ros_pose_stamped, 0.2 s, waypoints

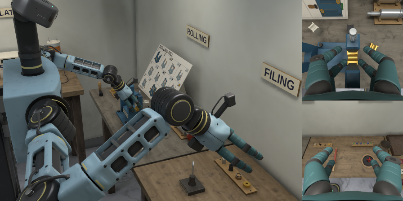R 459 -489 1231, 77 0 -64, 0 -100 0, 93, tips 19 -54 131, 19 55 132, -19 55 132, -19 -55 132. L 514 431 902, 54 0 -84, 0 -100 0, 49, tips 19 33 131, 19 -33 131, -19 -21 131, -19 22 131. Base. Camera 32 -1048 1681, 32 84 -44, 93 -36 0
right_pose: {position: {x: 0.4594, y: -0.4889, z: 1.2310}, orientation: {x: -0.906, y: 0.000, z: -0.423, w: 0.003}}
right_gripper: {position: 0.0931}
right_thumb: {thumb_x: 0.0186, thumb_y: -0.0543, thumb_z: 0.1314}
right_index: {index_x: 0.0186, index_y: 0.0550, index_z: 0.1316}
right_middle: {middle_x: -0.0186, middle_y: 0.0550, middle_z: 0.1316}
right_ring: {ring_x: -0.0186, ring_y: -0.0550, ring_z: 0.1316}
left_pose: {position: {x: 0.5139, y: 0.4306, z: 0.9016}, orientation: {x: 0.960, y: -0.001, z: 0.281, w: 0.001}}
left_gripper: {position: 0.0493}
left_thumb: {thumb_x: 0.0186, thumb_y: 0.0327, thumb_z: 0.1313}
left_index: {index_x: 0.0186, index_y: -0.0329, index_z: 0.1314}
left_middle: {middle_x: -0.0186, middle_y: -0.0210, middle_z: 0.1310}
left_ring: {ring_x: -0.0186, ring_y: 0.0217, ring_z: 0.1312}
base: {forward: 0.0000, left: 0.0000, turn_left: 0.000}

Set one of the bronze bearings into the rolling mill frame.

right_pose: {position: {x: 0.4597, y: -0.4888, z: 1.2310}, orientation: {x: -0.906, y: 0.000, z: -0.422, w: 0.003}}
right_gripper: {position: 0.0748}
right_thumb: {thumb_x: 0.0186, thumb_y: -0.0433, thumb_z: 0.1314}
right_index: {index_x: 0.0186, index_y: 0.0440, index_z: 0.1316}
right_middle: {middle_x: -0.0186, middle_y: 0.0440, middle_z: 0.1316}
right_ring: {ring_x: -0.0186, ring_y: -0.0440, ring_z: 0.1316}
left_pose: {position: {x: 0.5140, y: 0.4304, z: 0.9016}, orientation: {x: 0.960, y: -0.001, z: 0.281, w: 0.001}}
left_gripper: {position: 0.0467}
left_thumb: {thumb_x: 0.0186, thumb_y: 0.0321, thumb_z: 0.1313}
left_index: {index_x: 0.0186, index_y: -0.0317, index_z: 0.1313}
left_middle: {middle_x: -0.0186, middle_y: -0.0315, middle_z: 0.1308}
left_ring: {ring_x: -0.0186, ring_y: 0.0319, ring_z: 0.1308}
base: {forward: -0.0002, left: -0.0001, turn_left: 0.000}
